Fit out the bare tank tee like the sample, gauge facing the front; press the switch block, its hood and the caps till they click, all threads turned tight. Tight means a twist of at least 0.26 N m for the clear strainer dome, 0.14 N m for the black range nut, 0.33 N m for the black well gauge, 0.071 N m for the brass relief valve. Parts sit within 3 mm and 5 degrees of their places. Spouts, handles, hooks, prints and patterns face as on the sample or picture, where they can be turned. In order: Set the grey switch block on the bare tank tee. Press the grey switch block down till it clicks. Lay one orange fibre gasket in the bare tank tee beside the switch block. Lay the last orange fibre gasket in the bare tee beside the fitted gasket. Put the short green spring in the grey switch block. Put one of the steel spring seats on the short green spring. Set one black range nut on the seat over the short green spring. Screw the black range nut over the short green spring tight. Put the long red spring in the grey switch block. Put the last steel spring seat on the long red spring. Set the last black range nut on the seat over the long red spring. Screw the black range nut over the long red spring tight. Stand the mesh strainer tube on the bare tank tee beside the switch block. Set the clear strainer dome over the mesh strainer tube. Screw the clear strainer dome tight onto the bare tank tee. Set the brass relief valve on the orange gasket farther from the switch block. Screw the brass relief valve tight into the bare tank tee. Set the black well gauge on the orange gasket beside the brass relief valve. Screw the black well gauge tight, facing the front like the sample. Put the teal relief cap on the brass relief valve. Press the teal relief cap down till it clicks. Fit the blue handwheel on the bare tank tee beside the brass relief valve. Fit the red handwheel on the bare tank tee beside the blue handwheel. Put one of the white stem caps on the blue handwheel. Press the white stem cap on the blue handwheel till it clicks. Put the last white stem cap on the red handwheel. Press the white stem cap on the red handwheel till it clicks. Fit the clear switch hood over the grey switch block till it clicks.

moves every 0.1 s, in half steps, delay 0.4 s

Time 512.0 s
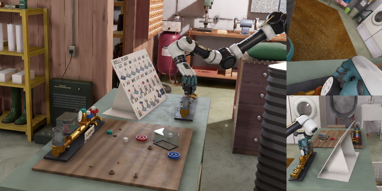C516 R567625711500600500558500419035t515512624i515582626m506544574r490540566l479539559e624589749

hold
Rt500505500i500495500
R501506496502502501500t500499500i500494500
Ri500497500
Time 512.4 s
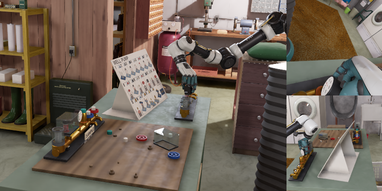C516 R567625712500600500558500419035t515512624i515582626m506544574r490540566l479539559e624589749

R500506494503508499500t501511498i502488498m500500499r500500499l500500499
R498506495500544500500t502524495i503477494m500500497r500500497l500500497
R498508495500582500500t503532491i504469490
R502508494499600502500m500500497r500500497
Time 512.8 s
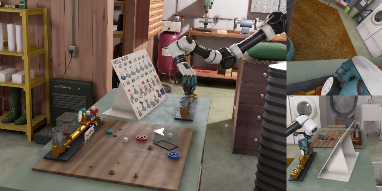C516 R567625712500600500557500418030t515515625i514576626m506544574r490540566l479539559e624589749

R501510492499602502500t502531492i504468490m500500497r500500497l501500498
R501512487499600502500m500500497l501501498
R499512487500598500500m500500497r500500497l500501498
R499512487499600502500t503531491m500500497r500500497l500500498
